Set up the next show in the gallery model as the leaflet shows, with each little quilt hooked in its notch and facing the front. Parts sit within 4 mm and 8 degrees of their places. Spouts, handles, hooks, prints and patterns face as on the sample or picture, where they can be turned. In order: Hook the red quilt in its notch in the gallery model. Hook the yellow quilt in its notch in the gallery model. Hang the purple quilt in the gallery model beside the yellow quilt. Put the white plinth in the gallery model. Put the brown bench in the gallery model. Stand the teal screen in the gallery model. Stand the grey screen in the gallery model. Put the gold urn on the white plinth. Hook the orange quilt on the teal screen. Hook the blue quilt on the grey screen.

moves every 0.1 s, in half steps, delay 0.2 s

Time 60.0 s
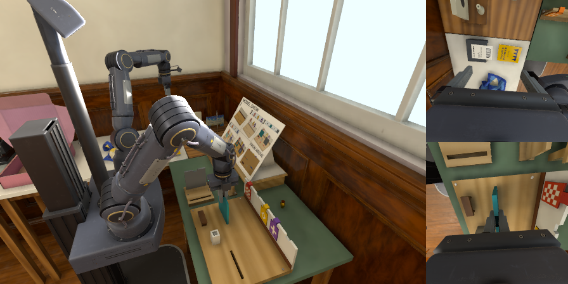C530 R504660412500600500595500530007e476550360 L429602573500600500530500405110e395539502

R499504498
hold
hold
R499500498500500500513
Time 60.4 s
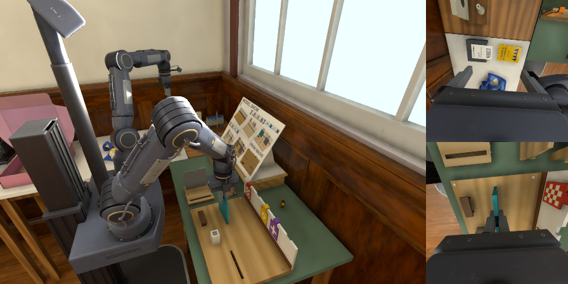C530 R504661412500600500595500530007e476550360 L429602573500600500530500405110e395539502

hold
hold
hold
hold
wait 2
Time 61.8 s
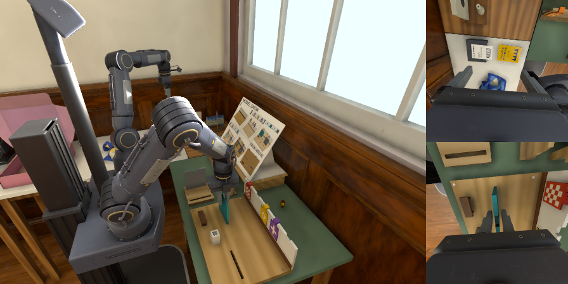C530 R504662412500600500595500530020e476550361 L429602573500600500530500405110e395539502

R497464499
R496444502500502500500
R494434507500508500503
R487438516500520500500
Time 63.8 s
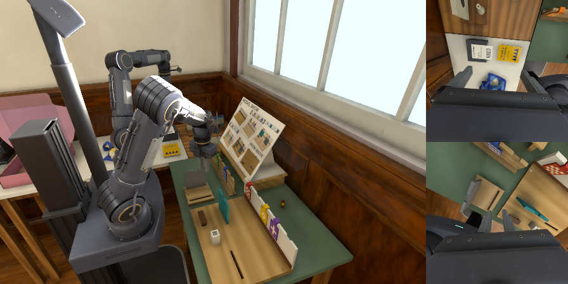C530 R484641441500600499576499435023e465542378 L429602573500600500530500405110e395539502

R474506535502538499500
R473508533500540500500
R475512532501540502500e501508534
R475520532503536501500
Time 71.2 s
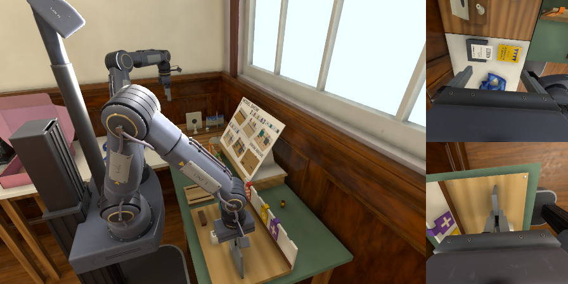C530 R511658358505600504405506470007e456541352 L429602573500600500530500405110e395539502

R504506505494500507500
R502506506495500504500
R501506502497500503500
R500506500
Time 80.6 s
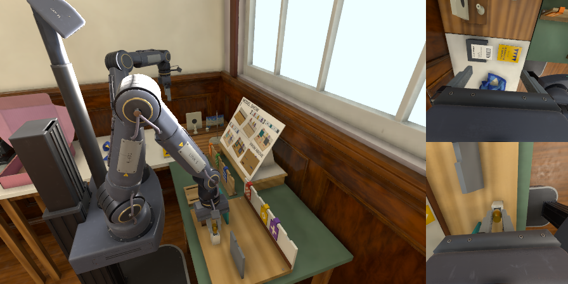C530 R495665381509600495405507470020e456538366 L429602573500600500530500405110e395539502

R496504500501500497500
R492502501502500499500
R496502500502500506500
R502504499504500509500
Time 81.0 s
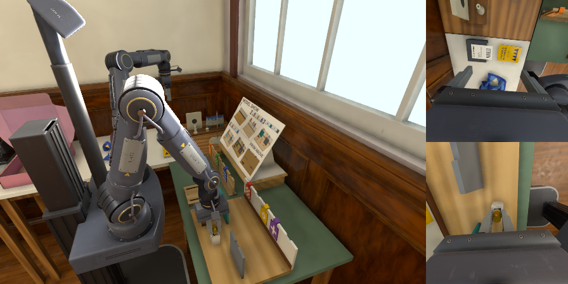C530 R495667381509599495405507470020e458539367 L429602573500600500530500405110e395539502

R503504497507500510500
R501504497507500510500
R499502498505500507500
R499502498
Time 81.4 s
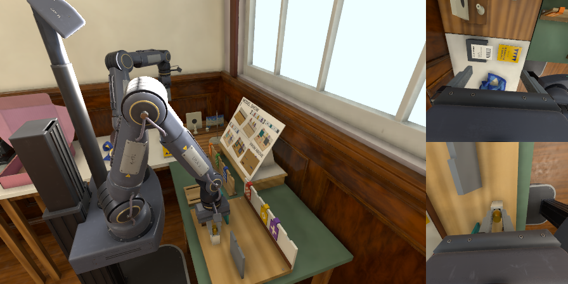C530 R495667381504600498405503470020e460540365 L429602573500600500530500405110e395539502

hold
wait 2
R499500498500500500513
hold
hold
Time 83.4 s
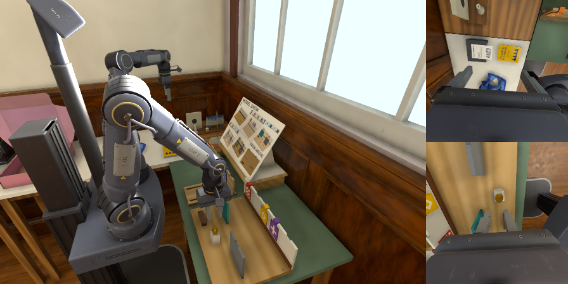C530 R495654393500600501405501470030e452537362 L429602573500600500530500405110e395539502

R497484606508500503500
R498486607508500503500
R497486610509500501500e525510548
R496488608509500501500
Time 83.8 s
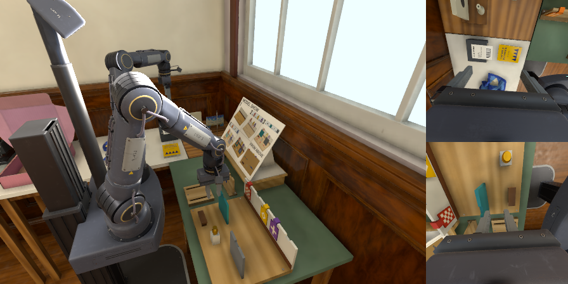C530 R495650415498600506405500470030e456538372 L429602573500600500530500405110e395539502

R498490607507500501500
R497492610507500501500
R498494607507500501500
R497494606508500503500
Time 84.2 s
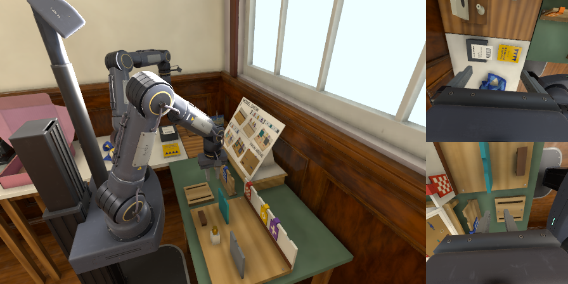C530 R494648436497599511404500470030e460540381 L429602573500600500530500405110e395539502

R497494606508500503500
R497496606507500501500
R498498607509500501500
R497500606507500501500
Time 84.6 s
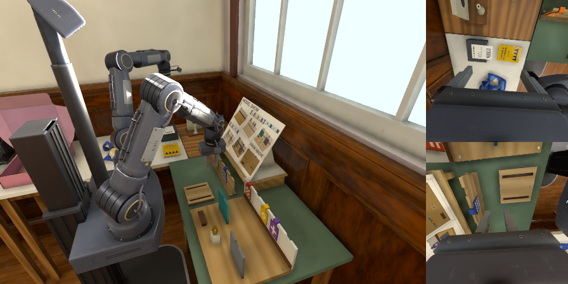C530 R493647462495599515404500470030e464546398 L429602573500600500530500405110e395539502

R498500607507500501500
R498500607507500501500
R500502607509500501500
R499504605510500502500
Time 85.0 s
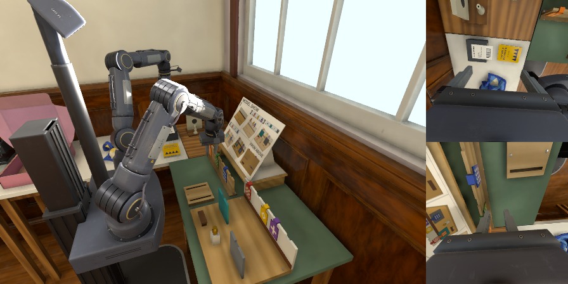C530 R493647482494598519404500470030e465552409 L429602573500600500530500405110e395539502

R497506606510500502500
R497510606507500501500
R498512603507500501500
R498518592
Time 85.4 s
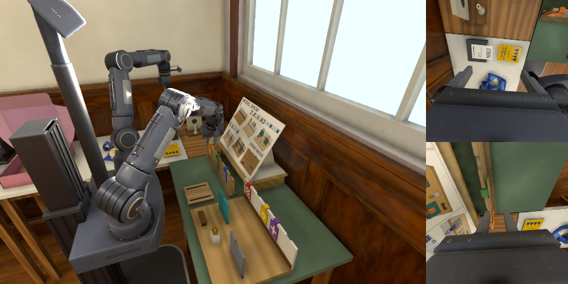C530 R492648508492596525405499470030e466568428 L429602573500600500530500405110e395539502

R500524576504500500500
R500528550
R499524522
R500514504
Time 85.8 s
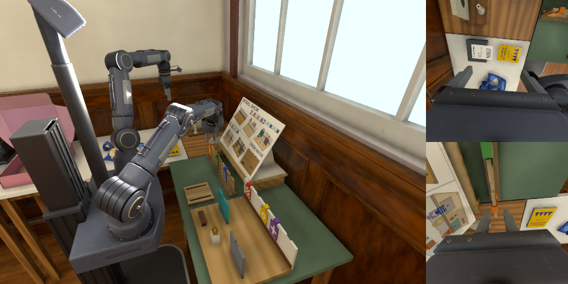C530 R492653526491596527405499470030e465585440 L429602573500600500530500405110e395539502

hold
R499498498502500499500
hold
hold
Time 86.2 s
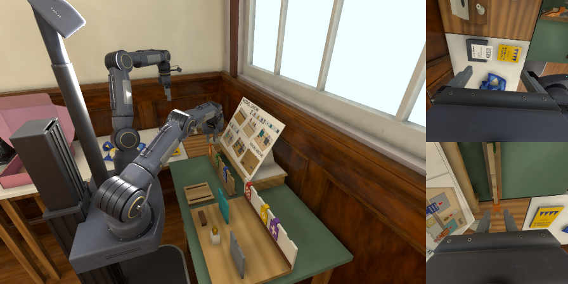C530 R492656528491596528405499470030e465587441 L429602573500600500530500405110e395539502

hold
hold
R500498496
R499498494
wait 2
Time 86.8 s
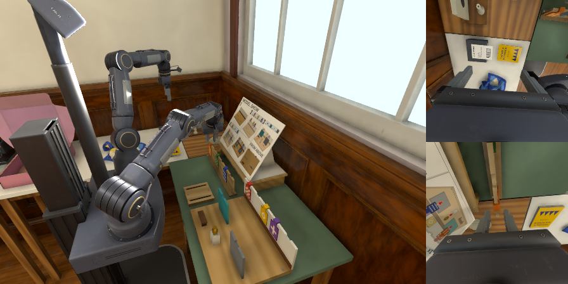C530 R492656528491596528405500470030e465587441 L429602573500600500530500405110e395539502

hold
R499504498
R499514498
R498524496
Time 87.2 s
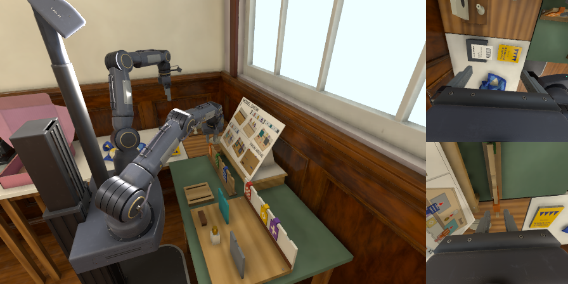C530 R492656528491596528405500470030e465586440 L429602573500600500530500405110e395539502

R498528496500500500494
R498526496
R499518498
R498508496
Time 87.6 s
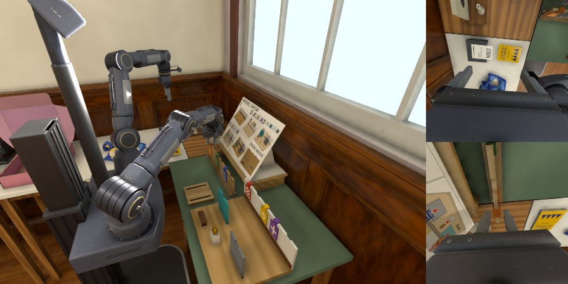C530 R492661528491596528405500470030e466588441 L429602573500600500530500405110e395539502

R497502497
hold
R499498498500500500489
hold
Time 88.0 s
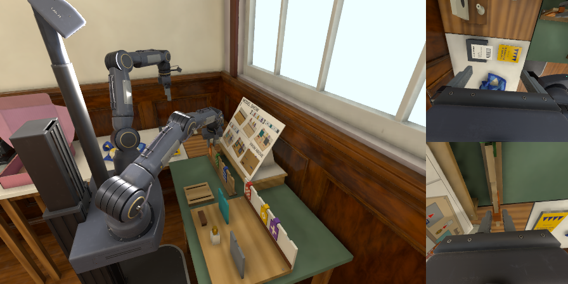C530 R492663527491596528405500470024e466589441 L429602573500600500530500405110e395539502

hold
hold
R498486496502500499496
R498472496
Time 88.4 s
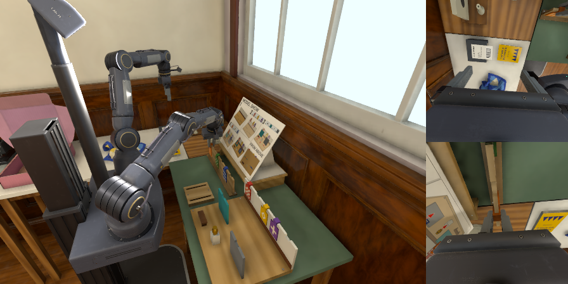C530 R492663528491596528405500470016e466589441 L429602573500600500530500405110e395539502

R497462499
R497460499
R499446498
R498432496
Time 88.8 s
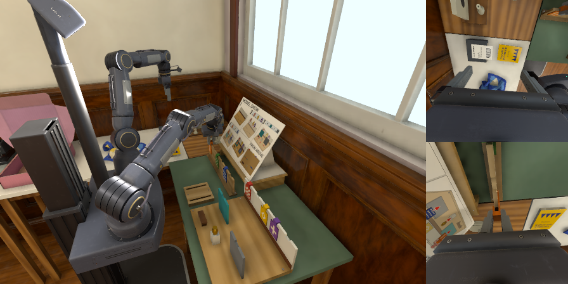C530 R492658528491595529405500470016e465587440 L429602573500600500530500405110e395539502

R498428496
R498434490
R501442467
R504452438e511424450
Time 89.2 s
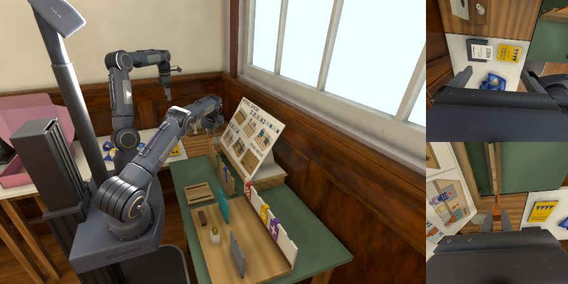C530 R492645527491595529405500470016e464583440 L429602573500600500530500405110e395539502

R506462413e514410425
R506470397
R508476390
R505480389498500501500
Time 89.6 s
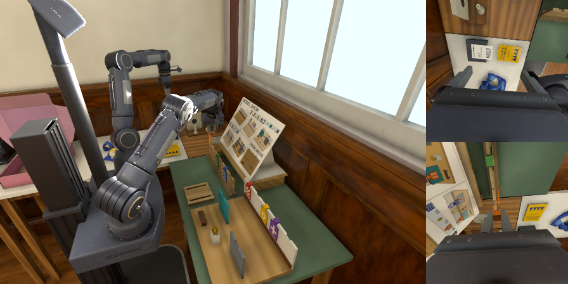C530 R493636514491595529405500470016e466569429 L429602573500600500530500405110e395539502

R506484391
R508486390
R508488386
R507488388
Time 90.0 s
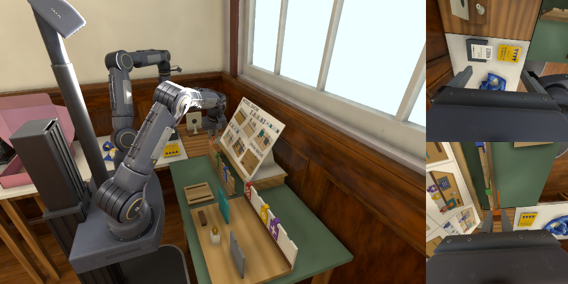C530 R495632491491595529404500470016e466553411 L429602573500600500530500405110e395539502

R507488388
R507490388
R507492388
R507494388
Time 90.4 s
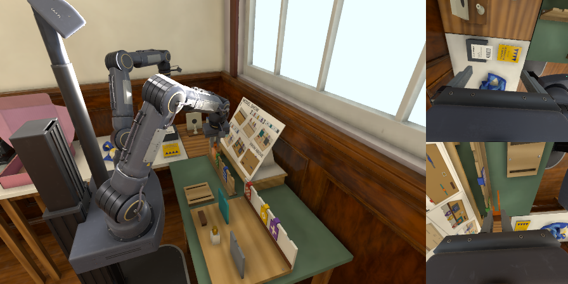C530 R497630468491595529404500470016e464544392 L429602573500600500530500405110e395539502

R508494390
R508496390
R509498388
R507500388
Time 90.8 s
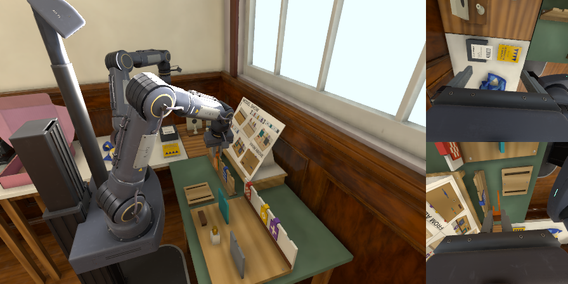C530 R499629446491595529405500470016e460540376 L429602573500600500530500405110e395539502

R507502388
R507504395499500498500
R506510413
R503516436
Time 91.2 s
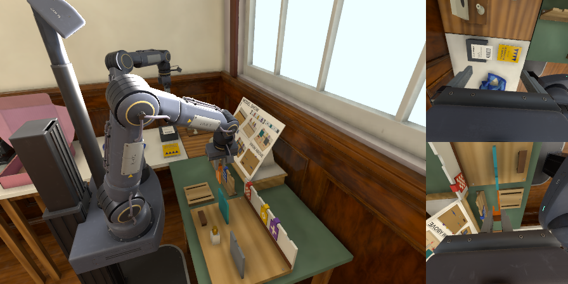C530 R502630420492595529404501470016e452538360 L429602573500600500530500405110e395539502

R502530464
R500546485
R499560498
R497568499
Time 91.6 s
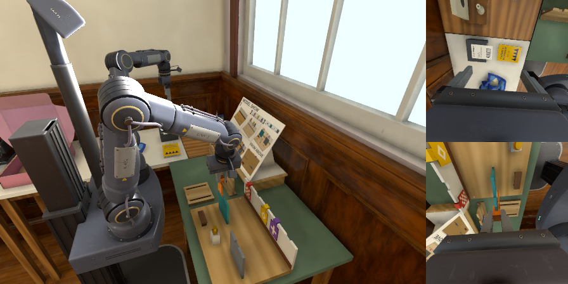C530 R503634412492595529404501470016e451538357 L429602573500600500530500405110e395539502

R499554498
R499536498
R499516498
hold
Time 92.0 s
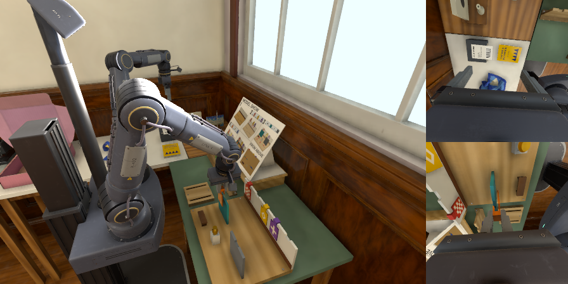C530 R503647412492596528404500470016e458540361 L429602573500600500530500405110e395539502

R497500499
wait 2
R504500500501500502500
R508506503
R507514501
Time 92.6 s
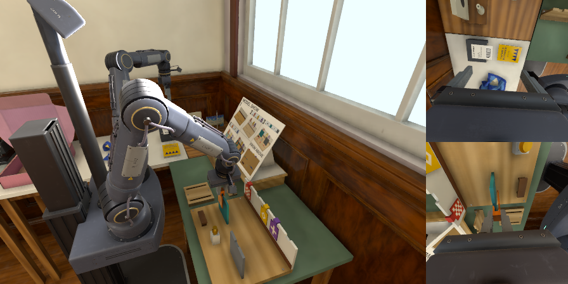C530 R503648412492596528404501470016e459540361 L429602573500600500530500405110e395539502

R502520499
R499526498
R497530499
R497524499
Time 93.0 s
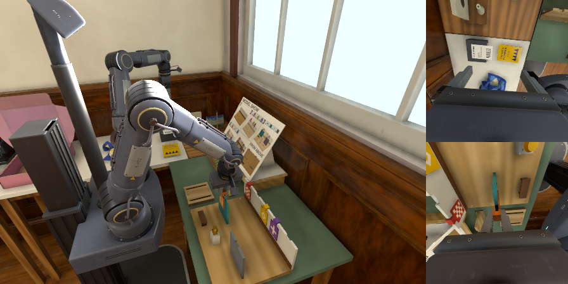C530 R504652412491595529404500470016e464542363 L429602573500600500530500405110e395539502

R499516498
R499508498
hold
hold
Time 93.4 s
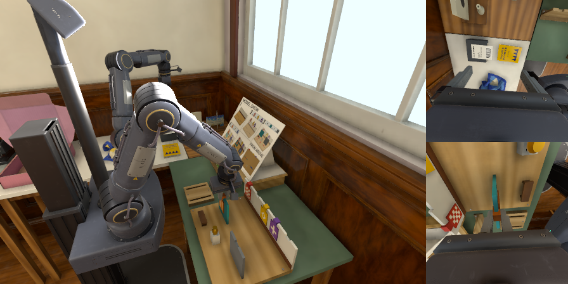C530 R504656412491595529404500470016e466543364 L429602573500600500530500405110e395539502

hold
hold
R499500498500500500512
hold
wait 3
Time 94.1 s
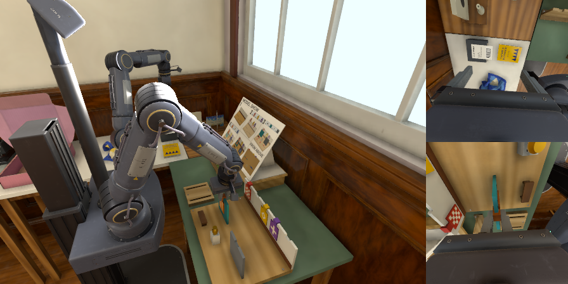C530 R504657412491595528404500470028e466543364 L429602573500600500530500405110e395539502

R497498499
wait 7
R499486498
R499470498
R498456501
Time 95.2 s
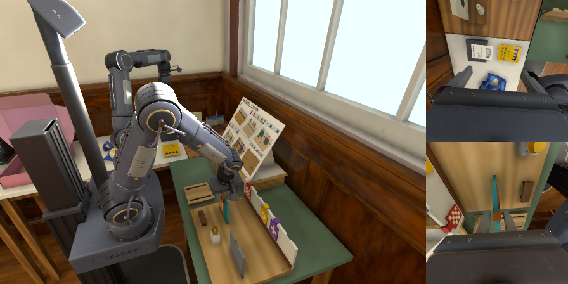C530 R504657412491595528404500470028e466543364 L429602573500600500530500405110e395539502

R499452503500500500503
R501460517497500499500
R504472540496500500500e502498514
R507484567490500498500
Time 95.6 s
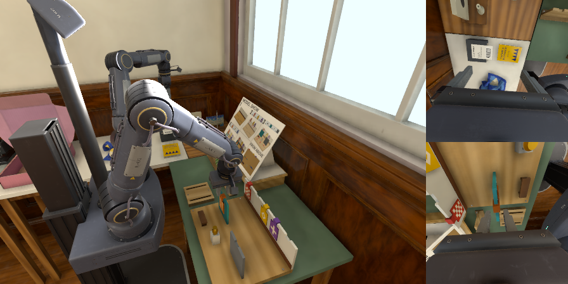C530 R504649413491595528405500470028e461541363 L429602573500600500530500405110e395539502

R510492585485500495500
R510496596485500495500
R511502597485500495500
R513506601485500495500
